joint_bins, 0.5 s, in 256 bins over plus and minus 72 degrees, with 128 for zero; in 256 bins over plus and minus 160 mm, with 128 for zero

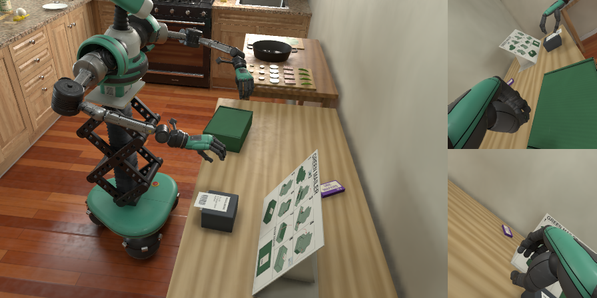R joints 31 90 -46 103 72 0 14, 555 -410 153, 52 13 -85, 83 18 53, 33, tips 15 23 124, 21 71 125, 4 71 125, -13 72 122, -28 74 109. L joints 74 46 -72 87 110 -43 -42, 580 77 173, 15 -31 -94, -39 85 -35, 0, tips 14 -42 124, 21 -52 126, 4 -50 125, -13 -51 121, -28 -53 109. Torso joints 269. Base. Camera 742 -1461 935, -12 81 -57, 98 18 5

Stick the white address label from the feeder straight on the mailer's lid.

142 139 102 123 140 151 122 89 128 128 128 128 128 128 128 128 128 128 128 128 128 128 128 128 128 128 128 128 128 128 0 128 128 128 128 128 128 128 128 128 128 128 128 128 128 128 127 128 128 128
